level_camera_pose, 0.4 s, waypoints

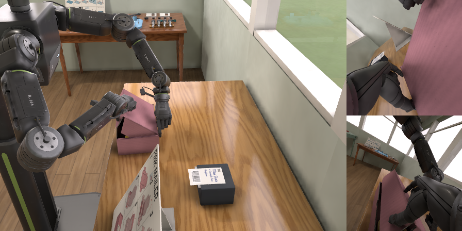R -201 624 1028, -13 91 41, 36 -34 87, 43, tips 17 1 104, 12 76 105, 5 37 62, -8 33 56, -18 32 50. L -65 718 1041, -7 100 -7, -16 5 99, 45, tips 12 0 104, 12 -78 105, 5 -37 62, -8 -34 56, -18 -33 50. Base. Camera 1567, 0 53 85, 100 1 0
R450656507487591541536466587043t500500500i500500500m500500500r500500500l500500500 L484680510493600493484505599045t500500500i500500500m500500500r500500500l500500500 B500500500

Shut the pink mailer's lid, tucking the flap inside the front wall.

R449658507501591542525459588040t498503500i500501500 L484680510493599493484506599045
